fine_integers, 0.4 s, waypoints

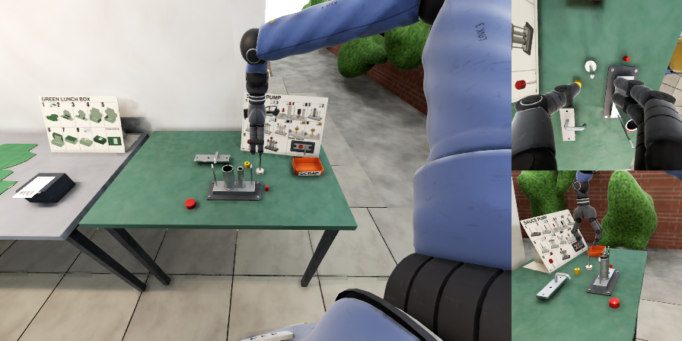R 738 -269 163, -9 4 -100, -93 36 10, 57, tips 0 -41 176, 15 39 178, -15 39 178. Camera 134 -36 606, 69 -26 -67, -36 -93 0
73825,-26932,16333,17415,-25506,-1258,5714,0,-4050,17646,1517,3921,17825,-1517,3907,17796

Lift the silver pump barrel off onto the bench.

70974,-19725,19890,17532,-25710,-622,5746,0,-4064,17639,1517,3953,17817,-1517,3917,17785
